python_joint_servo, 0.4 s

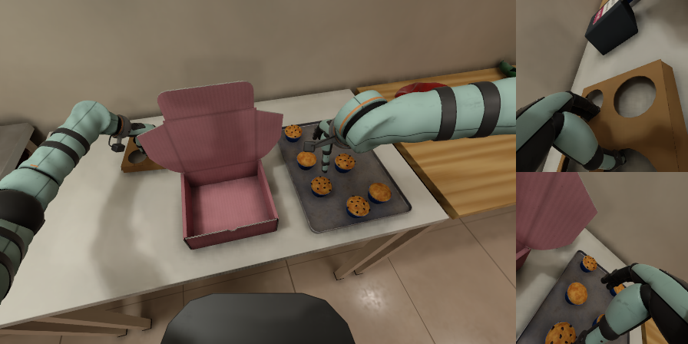R joints 90 63 -91 125 73 -82 117, 462 -149 165, 0 0 -100, 100 0 0, 81, tips 13 -10 103, 20 89 104, 5 90 105. L joints 47 43 -29 50 99 -67 -29, 609 335 17, 0 0 -100, -75 66 0, 44, tips 13 -11 104, 18 -70 105, 4 -65 105. Torso joints 304. Base. Head 0 50. Camera 104 0 574, 59 0 -81, 0 -100 0
right.servo_j([1.571, 1.106, -1.588, 2.182, 1.271, -1.429, 2.035])
right.gripper.move(0.081)
right.move_thumb(0.013, -0.010, 0.103)
right.move_index(0.020, 0.089, 0.104)
right.move_middle(0.005, 0.090, 0.105)
left.servo_j([0.828, 0.749, -0.508, 0.880, 1.736, -1.170, -0.498])
left.gripper.move(0.044)
left.move_thumb(0.013, -0.011, 0.104)
left.move_index(0.018, -0.070, 0.105)
left.move_middle(0.004, -0.065, 0.105)
torso.move(0.304)
base.move(0.000, 0.000, 0.000)
head.move(-0.001, 0.873)

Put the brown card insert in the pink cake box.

right.servo_j([1.571, 1.106, -1.588, 2.183, 1.271, -1.430, 2.036])
left.servo_j([0.829, 0.793, -0.509, 0.962, 1.745, -1.211, -0.418])
left.gripper.move(0.029)
left.move_thumb(0.014, -0.019, 0.104)
left.move_index(0.018, -0.063, 0.105)
left.move_middle(0.004, -0.062, 0.104)
